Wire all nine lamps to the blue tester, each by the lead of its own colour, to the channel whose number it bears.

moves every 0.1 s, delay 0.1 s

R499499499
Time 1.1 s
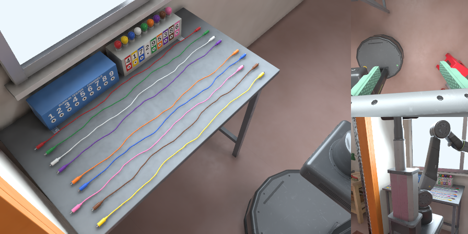C557 R679693476500600500571500570110e654597395

B502503500
B507510500
B514519500
B521529500
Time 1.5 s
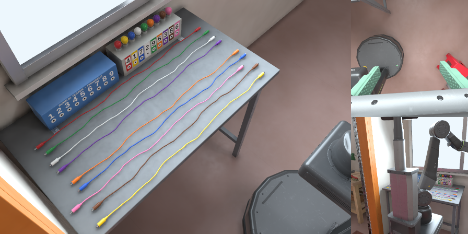C557 R676693475500600500571500570110e652597395

B527538500
B532544500
B536549500
B538552500
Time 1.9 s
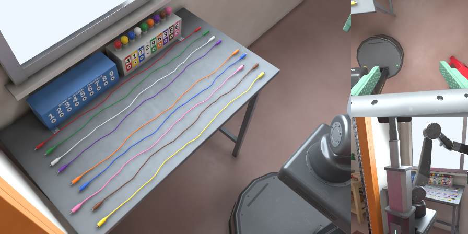C557 R655693472500600500571500570110e634597391

B539554500
R500500499 B539553501
B537550501
B533545500
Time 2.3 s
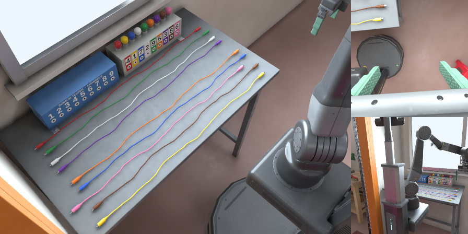C557 R627693468500600500571500570110e606597388

B529540500
B524533500
B517524500
B510514500
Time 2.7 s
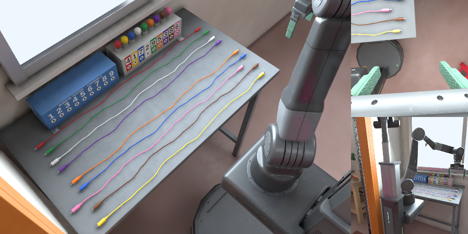C557 R607693465500600500571500570110e584597385

hold
hold
hold
hold
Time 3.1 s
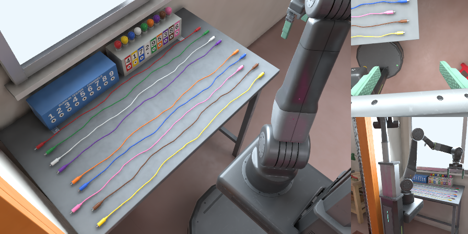C557 R605693465500600500571500570110e580597384

hold
R490502500501505500460
R481505503501510501460
R473509506501514501460
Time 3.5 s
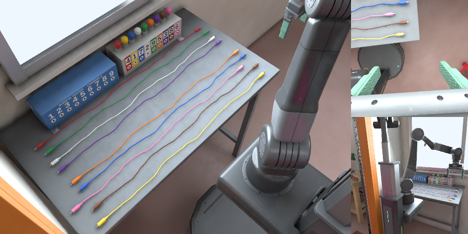C557 R602694465500600501574500567110e580597384

R468512510502517501500
R464516514502519501460
R462519518502519501460
R460522522502518501460
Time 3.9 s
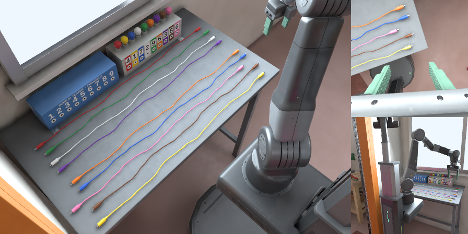C557 R588700471499600503589500546070e577598387

R458523524502518501460
R458523526503519501460
R459524527503519501500
R461524528503519501460
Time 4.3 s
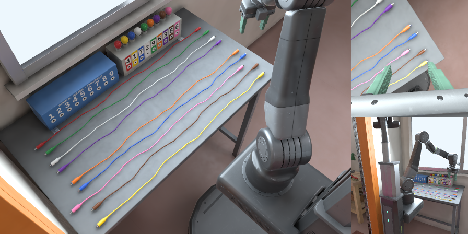C557 R571710482499600506598499520055e570602398

R462524530503519501479
R464524532503519500500
R465525533503519500500
R466525534503518500500
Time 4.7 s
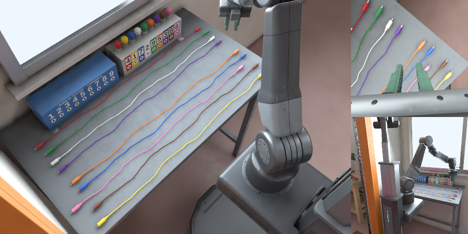C557 R555721495502600509600499491024e561610411

R467525535503518500500
R469524536503519500500
R471524537503519500500
R474523536502519500500
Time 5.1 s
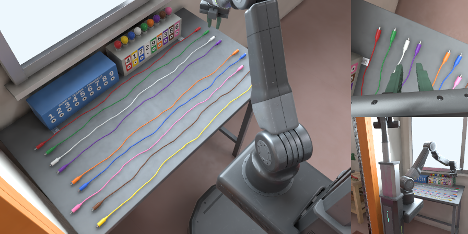C557 R540733513506599512592500461024e549626429

R477521535502519499500
R480518532503519499500
R483516528503518499500
R487513522502514499500
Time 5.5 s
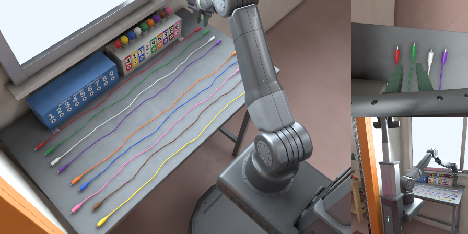C557 R531742528511599512578499437024e542643439

R491509516501510500500
R496503508501506500500
R499500502
R500499499
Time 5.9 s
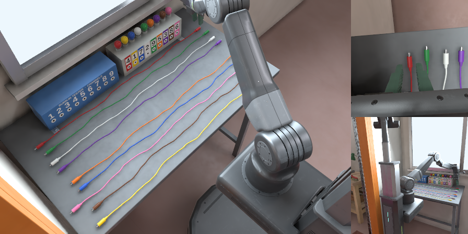C557 R528745532513599512571499429024e540649443

hold
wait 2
R501498498
R501497498
hold
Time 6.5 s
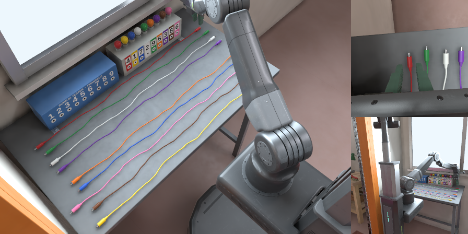C557 R529744532512598512571500430024e540649443

hold
hold
R500510498499500501500
R500521498498500502500
R500526499498500502500
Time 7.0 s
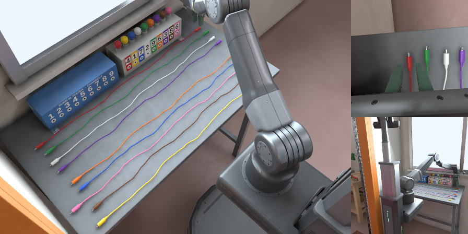C557 R529747532512599511571500430024e540649443

R500522499499501502500
R500516499
R500510499
hold
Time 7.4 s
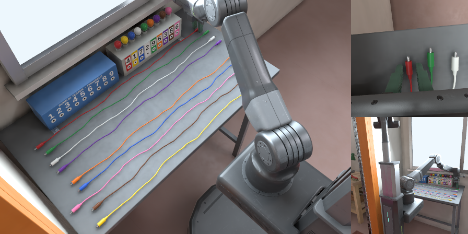C557 R529756532509599509570500429024e539655446

R500501498
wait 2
R500500498500499500476
hold
R500500498500500500500
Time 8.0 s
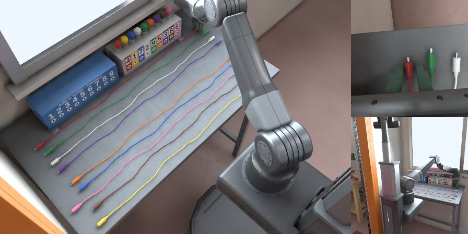C557 R529757532509599510571500430023e539655446

hold
hold
hold
R499497498500497500500
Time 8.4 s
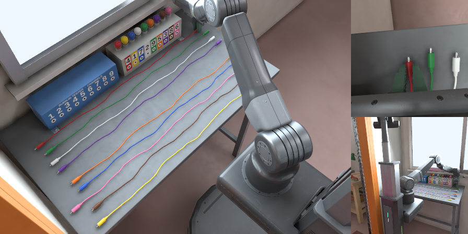C557 R529757532509599510571500429010e539655446

R499492495500493500500
R497485491500488500500
R495480487500484500500
R492478482500482500500
